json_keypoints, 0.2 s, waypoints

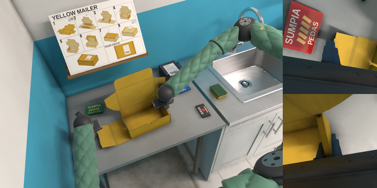R 738 208 20, 38 -6 -92, -15 -99 0, 9. L 801 607 40, 38 -15 -91, -15 -98 10, 0. Base. Camera 70 628 956, 64 -29 -71, -52 -84 -12
{"right": {"points": [692.2, 215.0, 130.7, 740.1, 222.2, 20.0, 735.7, 193.1, 20.1]}, "left": {"points": [755.0, 624.7, 149.7, 799.7, 596.9, 41.4, 802.7, 616.6, 39.4]}, "base": [0.0, 0.0, 0.000]}

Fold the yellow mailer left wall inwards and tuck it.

{"right": {"points": [690.9, 214.7, 122.9, 740.7, 220.7, 13.1, 736.9, 194.2, 13.2]}, "left": {"points": [754.8, 624.1, 169.0, 797.2, 582.1, 64.4, 800.3, 601.3, 59.9]}}
